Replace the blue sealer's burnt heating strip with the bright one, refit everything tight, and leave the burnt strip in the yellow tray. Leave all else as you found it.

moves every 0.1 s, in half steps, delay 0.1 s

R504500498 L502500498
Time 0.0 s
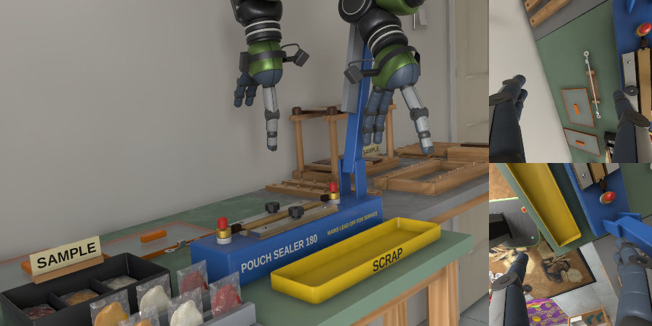C509 R561529462500600500467500594126t500425646i512574647m488574647e614448419 L505517485484588545529548417126t500575645i512426647m488426647e538455392

R504494498e495484507 L504494498
R504480498e495470507 L504480498e497472508
R504464498e495454507 L504464498e497456508
R504454498e495442507 L504454498e497444508
R504456498e493444507 L504456498e495446509
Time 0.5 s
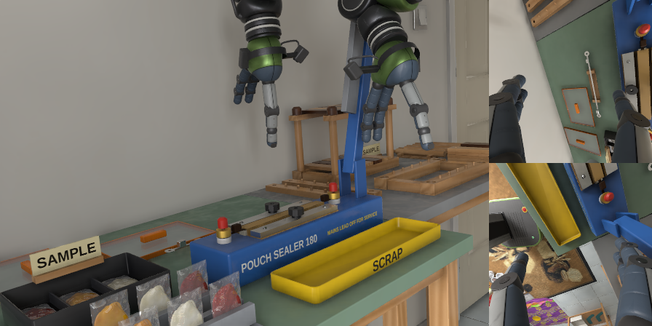C509 R561526462500600500467500594126t500425646i512574647m488574647e614446419 L505514485484588545529548417126t500575645i512426647m488426647e538453392

R504470498e493456507 Le495460509
L502486498
hold
hold
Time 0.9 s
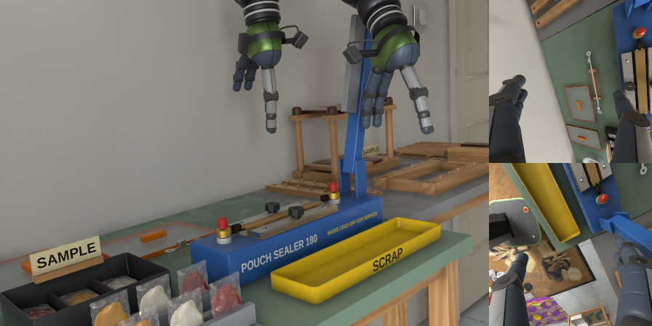C509 R562521462500600500467500594126t500425646i512574647m488574647e614440419 L505509485484588545529548417126t500575645i512426647m488426647e538447392

hold
hold
L504498498
R503500494t500503500i500497500m500497500 Lt500497500i500504500m500504500
R496512480504494501500t500511500i500489500m500489500 L507504493t500488500i500512500m500512500
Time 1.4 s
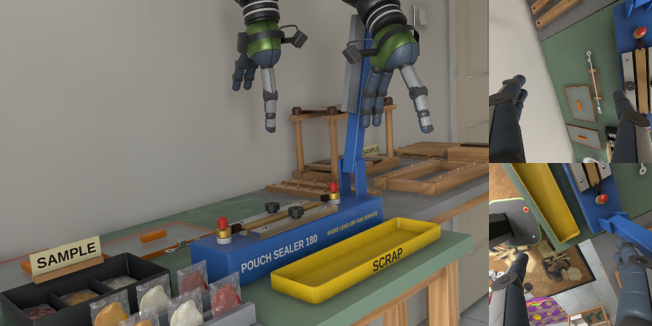C509 R561521462500600500467500594126t500425646i512574647m488574647e614440419 L505509485484588545529548417126t500575645i512426647m488426647e538447392

R487526461508488501500t500512500i500488500m500488500 L513508488500498498500t500488500i500512500m500512500
R480546434515478504500t500511499i500489499m500489499 L524516479500496498500t500489500i500511500m500511500
R477564410519472506500t500510499i500490499m500490499 L534524468498492496500t500489500i500511500m500511500
R485578391525468509500t500511500i500489500m500489500 L552536447497490494500t500489500i500511500m500511500
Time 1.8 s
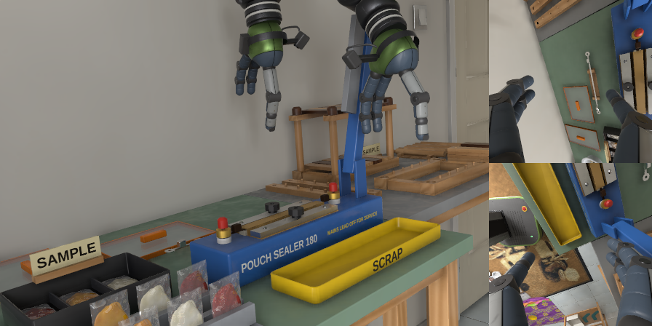C509 R560524458500600503462497592107t500437646i512561647m488561647e614443415 L506510484484588545530547417108t500563646i512439647m488439647e539448391

R500586387529470510500t500512500i500488500m500488500 L568550427495486491500t500489500i500511500m500511500
R532574414530486512500t500513500i500487500m500487500 L585562405495482489500t500489500i500511500m500511500
R567552454524506515500t500512500i500488500m500488500 L597568389494480487500t500489500i500511500m500511500
R601522506516532516500t500512500i500488500m500488500 L602568375492478487500t500489500i500511500m500511500
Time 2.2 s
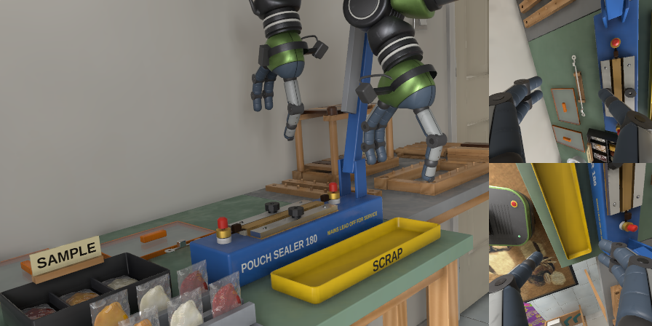C509 R558536442494598517449482584081t500450645i512548647m488548647e622456399 L515517474485589542538544419082t500550646i512451647m488451647e544456382

R628500543508552515500t500512500i500488500m500488500 L602564365492478487500t500489500i500512500m500512500
R644482557500566514500t500512500i500488500m500488500 L599556357492480487500t500489500i500512500m500512500
R647472552496570513500t500512500i500488500m500488500 L595548351492480487500t500488500i500512500m500512500
R634470524494562513500t500512500i500488500m500488500 L587536354491482489500t500488500i500512500m500512500
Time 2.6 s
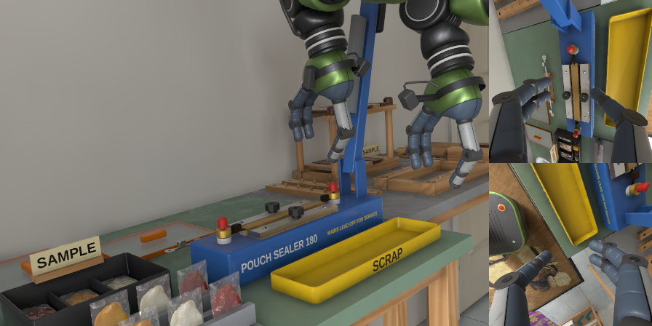C509 R575538446490596525470473591053t500465646i512534647m488534647e639466391 L530527455487592537550539422056t500537646i512464647m488464647e551466363

R614472496495548511500t500504499i500497499m500497499 L578526364491482489500t500494500i500504500m500504500
R585480469497530506500t500517495i500487497m500487497 L564516383491486491500t500489497i500509498m500509498
R559486458499516504500t500504500i500496500m500496500 L551510405493488493500t500496500i500503500m500503500
R534492464t500515495i500488497m500488497 L533506438t500489497i500508498m500508498
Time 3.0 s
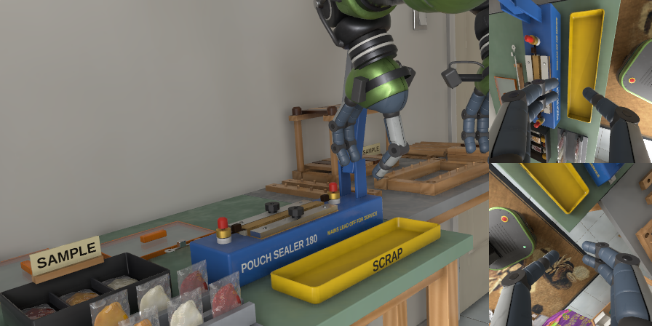C509 R594533448491597524499475597032t500476644i512525646m488525646e652470383 L543531433489594532559532426036t500526646i512474647m488474647e557471343

Rt500496502i500501501m500501501 Lt500476490i500519494m500519494
Rt500496502i500502501m500502501 Lt500497499i500503499m500503499
Ri500504502m500504502 Lt500507503i500497502m500497502
Lt500514506
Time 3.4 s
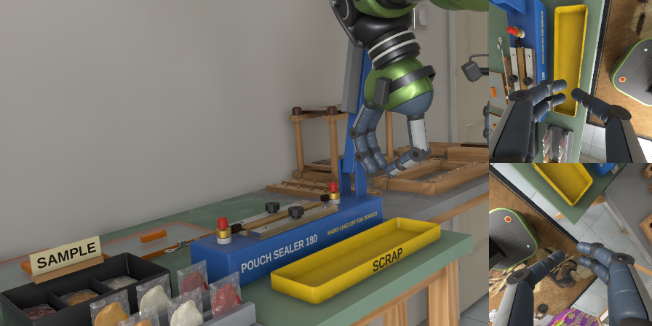C509 R598532443491597524502476597021t500481644i512519645m488519645e656471378 L547532426490595530562530427003t500508640i512488643m488488643e558471337

hold
hold
hold
R504502498 L504502498
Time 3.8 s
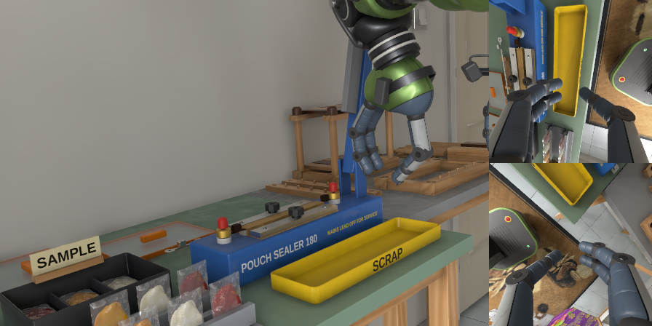C509 R598532443491597524502476597026t500478646i512521646m488521646e656471378 L547532426490595530562529427025t500522645i512480647m488480647e558471337

R504504498 L506502497
hold
hold
hold
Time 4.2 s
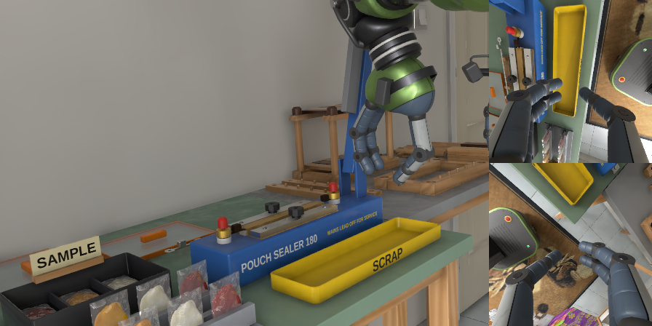C509 R598532443491597524502476597026t500478646i512521646m488521646e656471378 L547532425490595530562529427026t500522646i512479647m488479647e558471336

hold
B502500503
B510501511
B521503524
B533506538
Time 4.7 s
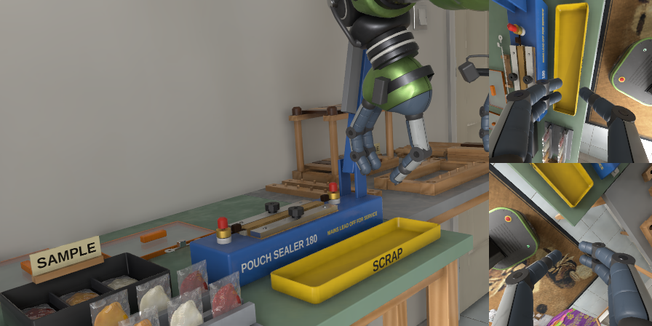C509 R595532444491596525500475597026t500478646i512521646m488521646e655471380 L545532425489595530563530429026t500522646i512479647m488479647e558471337

B542508550
B549509558
B553509563
B553510564
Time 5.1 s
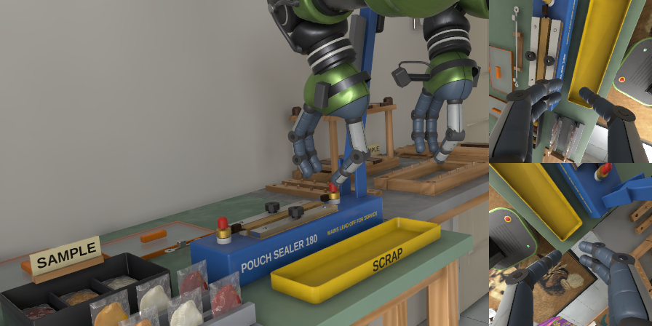C509 R569532456487597523486476596026t500478646i512521646m488521646e640471398 L523532430485595527573530439026t500522646i512479647m488479647e549471343

B550509561
L503500494500500500500 B545508554
B537507545
B527505533
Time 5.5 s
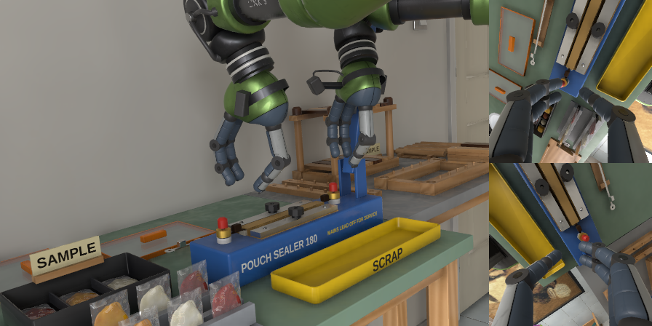C509 R538532464484597520470476592026t500478646i512521646m488521646e617471419 L496532430481595524583529452026t500522646i512479647m488479647e537471349

B516503519
hold
hold
L506498497
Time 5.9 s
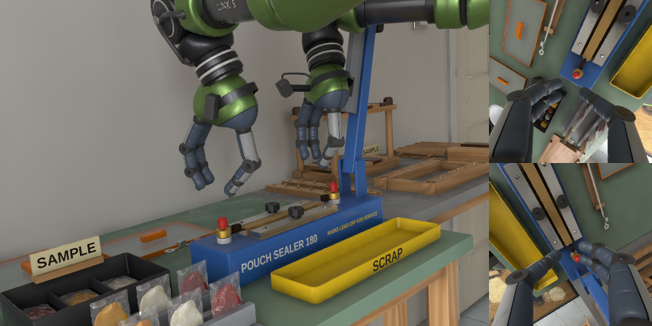C509 R529532464483597519465476591026t500478646i512521646m488521646e608471426 L488532429480595523585529456026t500522646i512479647m488479647e532471351

hold
hold
hold
hold
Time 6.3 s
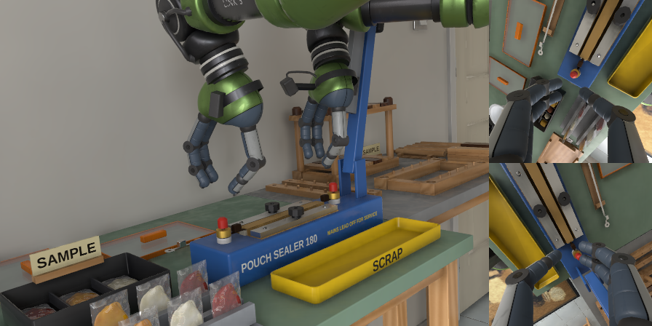C509 R530532464483597519466476591026t500478646i512521646m488521646e608471426 L490532429480595523585529455026t500522646i512479647m488479647e532471351

hold
hold
hold
hold
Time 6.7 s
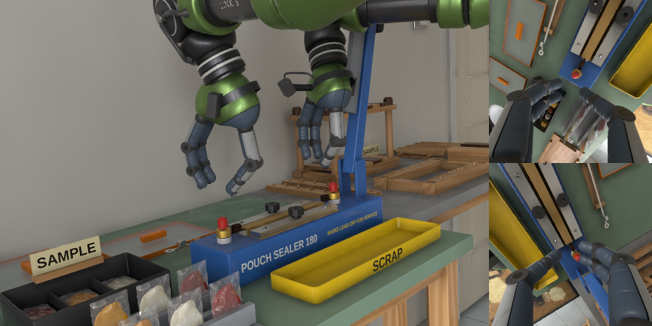C509 R529532464483597519466476591026t500478646i512521646m488521646e607471426 L489532429480595523585529456026t500522646i512479647m488479647e532471351

hold
hold
R510512513499508492500 L500510502505512507500
R520522528496516484500 L501518506508526513500
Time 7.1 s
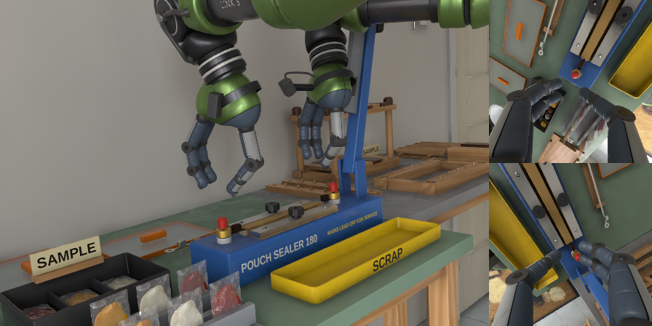C509 R529532464483597519466476591026t500478646i512521646m488521646e607471426 L489532429480595523585529455026t500522646i512479647m488479647e532471351

R532538546495526476500 L503530512499542512500
R537550558492530471500 L502540518487554510500
R531560553488526471500 L498554520476552503500
R521564540487520473500 L498564518471544497500
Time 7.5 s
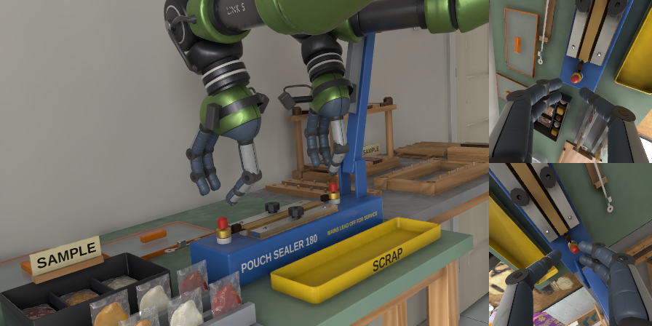C509 R534538471497598518475482595026t500478646i512521646m488521646e603470429 L489537431479594527571533438026t500522646i512479647m488479647e532471352

R513558523488510481500 L497564512475528493500
R507550509 L501558506478516489500
R504544501 L500550502480506484500
R504540498 L502544500480502482500
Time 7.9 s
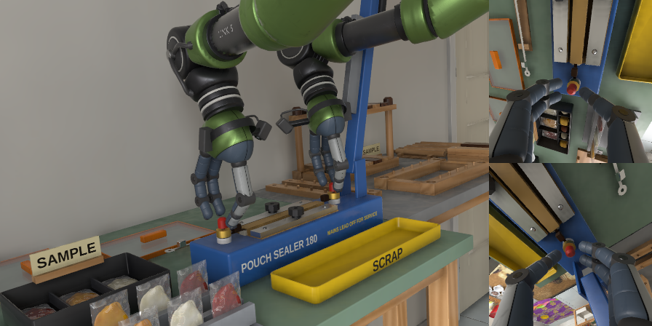C509 R536547475508599511480490597026t500478646i512521646m488521646e596467436 L489546433487598516561521424026t500522646i512479647m488479647e527470362

R502528498 L500530498482500486500
hold
L500508500
hold
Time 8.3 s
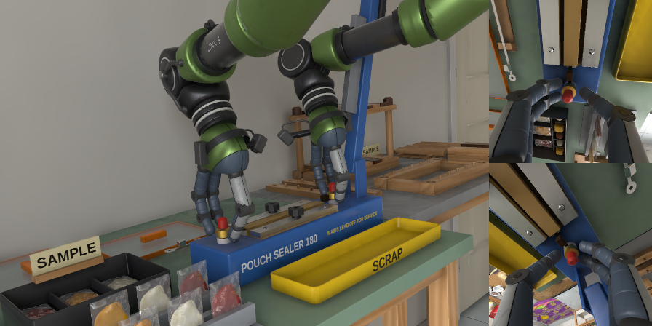C509 R536551475508599511479491597026t500478646i512521646m488521646e594467437 L489551433494599508562510422026t500522646i512479647m488479647e522468370

R502502498
hold
hold
hold
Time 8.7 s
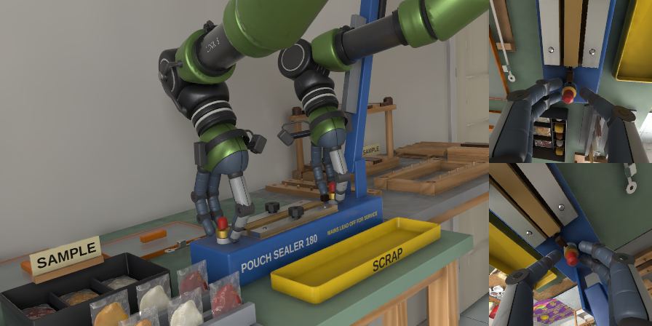C509 R536551475508599511479490597026t500478646i512521646m488521646e594467437 L489551433494600507562510422026t500522646i512479647m488479647e522467371

hold
R498502500
hold
R500502498 L500502498
hold
